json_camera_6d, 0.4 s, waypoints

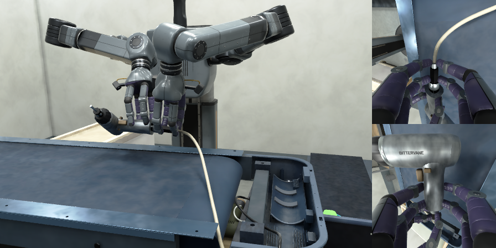R -135 -1 1057, 5 94 -33, 17 32 93, 37, tips 23 -28 175, 22 28 176, -22 24 175, -22 -25 175. L -48 11 1032, -4 86 51, -26 48 -84, 7, tips 22 13 175, 22 -13 175, -22 -16 176, -22 18 175. Camera 582, -3 -97 -24
{"right": {"position": [-0.135, -0.001, 1.057], "rotation": [-0.984, 0.107, 0.143, 0.170, 0.315, 0.934], "gripper": 0.037, "thumb": [0.023, -0.028, 0.175], "index": [0.022, 0.028, 0.176], "middle": [-0.022, 0.024, 0.175], "ring": [-0.022, -0.025, 0.175]}, "left": {"position": [-0.048, 0.011, 1.032], "rotation": [0.964, 0.170, -0.206, -0.264, 0.480, -0.837], "gripper": 0.007, "thumb": [0.022, 0.013, 0.175], "index": [0.022, -0.013, 0.175], "middle": [-0.022, -0.016, 0.176], "ring": [-0.022, 0.018, 0.175]}}

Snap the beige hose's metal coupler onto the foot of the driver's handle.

{"right": {"position": [-0.135, -0.005, 1.057], "rotation": [-0.987, 0.089, 0.136, 0.158, 0.321, 0.934], "gripper": 0.022, "thumb": [0.022, 0.010, 0.156], "index": [0.022, -0.027, 0.141], "middle": [-0.022, -0.028, 0.143], "ring": [-0.022, 0.027, 0.143]}, "left": {"position": [-0.048, 0.008, 1.033], "rotation": [0.970, 0.126, -0.210, -0.244, 0.482, -0.842], "gripper": 0.000, "thumb": [0.022, -0.015, 0.160], "index": [0.022, 0.027, 0.150], "middle": [-0.022, 0.026, 0.151], "ring": [-0.022, -0.022, 0.153]}}
